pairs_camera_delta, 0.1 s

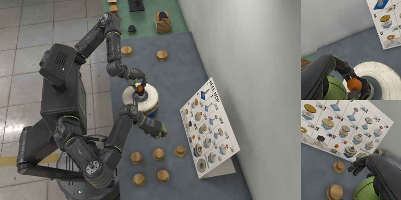R 20 160 1387, 5 58 81, 99 7 -11, 62, tips 15 8 124, 24 85 125, 6 85 125, -10 41 66, -21 39 59. L -57 -70 1523, 7 61 79, -82 48 -30, 21, tips 16 -27 124, 24 -63 125, 7 -63 125, -10 -43 56, -22 -41 51. Base. Camera 2182, -2 -60 -80

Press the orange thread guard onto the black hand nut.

R: position x=+0 y=+0 z=+0 grip=+1 thumb thumb_x=+0 thumb_y=+0 thumb_z=+0 index index_x=+0 index_y=+0 index_z=+0 middle middle_x=+0 middle_y=+0 middle_z=+0 ring ring_x=+0 ring_y=+0 ring_z=+0 little little_x=+0 little_y=+0 little_z=+0 | L: position x=+0 y=+7 z=+8 grip=-15 thumb thumb_x=+3 thumb_y=-25 thumb_z=-9 index index_x=-2 index_y=+14 index_z=-5 middle middle_x=-1 middle_y=+12 middle_z=-5 ring ring_x=+0 ring_y=+0 ring_z=+0 little little_x=+0 little_y=+0 little_z=+0 | base forward=+0 left=+0 turn_left=+0.0
